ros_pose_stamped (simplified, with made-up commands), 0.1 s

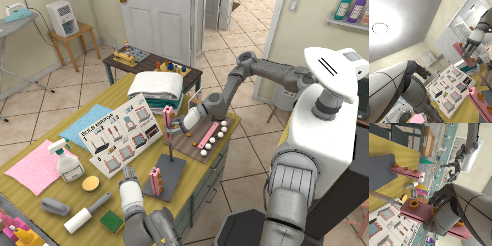R 593 50 312, 89 17 -41, -18 98 1, 36, tips 14 24 134, 26 76 135, 7 77 136, -11 46 60. L 541 383 332, 50 -41 -77, -60 48 -64, 104, tips 9 10 133, 26 -112 135, 6 -113 135, -11 -43 71. Base. Camera 157 669 1120, 35 -60 -72, -87 -50 -1
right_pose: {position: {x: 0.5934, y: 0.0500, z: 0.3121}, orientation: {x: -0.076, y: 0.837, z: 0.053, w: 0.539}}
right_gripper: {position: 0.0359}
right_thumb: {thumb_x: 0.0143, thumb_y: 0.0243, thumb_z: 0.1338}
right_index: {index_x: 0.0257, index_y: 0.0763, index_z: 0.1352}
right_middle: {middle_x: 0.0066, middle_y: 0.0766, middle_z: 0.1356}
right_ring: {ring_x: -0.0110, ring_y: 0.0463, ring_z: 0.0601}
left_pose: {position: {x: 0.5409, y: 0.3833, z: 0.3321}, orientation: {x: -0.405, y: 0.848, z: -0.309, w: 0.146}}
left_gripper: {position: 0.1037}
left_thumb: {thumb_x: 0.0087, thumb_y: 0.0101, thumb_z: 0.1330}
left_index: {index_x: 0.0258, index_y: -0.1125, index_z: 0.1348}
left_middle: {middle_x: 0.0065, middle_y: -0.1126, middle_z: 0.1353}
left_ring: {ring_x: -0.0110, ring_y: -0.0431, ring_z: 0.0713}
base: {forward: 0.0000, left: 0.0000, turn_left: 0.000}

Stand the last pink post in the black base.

right_pose: {position: {x: 0.5929, y: 0.0501, z: 0.2953}, orientation: {x: -0.077, y: 0.835, z: 0.055, w: 0.542}}
right_gripper: {position: 0.0210}
right_thumb: {thumb_x: 0.0163, thumb_y: 0.0663, thumb_z: 0.1168}
right_index: {index_x: 0.0228, index_y: 0.0533, index_z: 0.1281}
right_middle: {middle_x: 0.0063, middle_y: 0.0536, middle_z: 0.1269}
right_ring: {ring_x: -0.0110, ring_y: 0.0458, ring_z: 0.0603}
left_pose: {position: {x: 0.5408, y: 0.3829, z: 0.3323}, orientation: {x: -0.405, y: 0.848, z: -0.308, w: 0.146}}
left_thumb: {thumb_x: 0.0088, thumb_y: 0.0099, thumb_z: 0.1331}
left_ring: {ring_x: -0.0110, ring_y: -0.0431, ring_z: 0.0712}
